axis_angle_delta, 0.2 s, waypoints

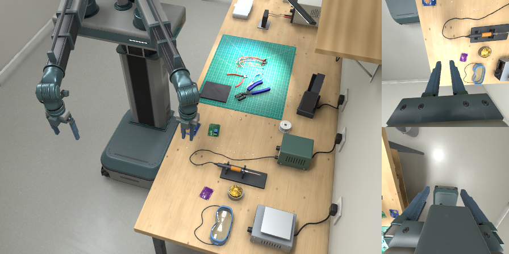R 689 60 263, 0 0 -100, 0 -100 0, 80. L 562 525 263, -2 -3 -100, 0 100 -3, 21. Camera 1408 816 1399, -61 -20 -77, -30 95 -1

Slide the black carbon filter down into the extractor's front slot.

right position: 0.0 0.0 0.0; rotation: 0.32 -0.95 0.00 0.1
left position: -4.4 3.1 0.0; rotation: -0.81 0.57 -0.15 0.1
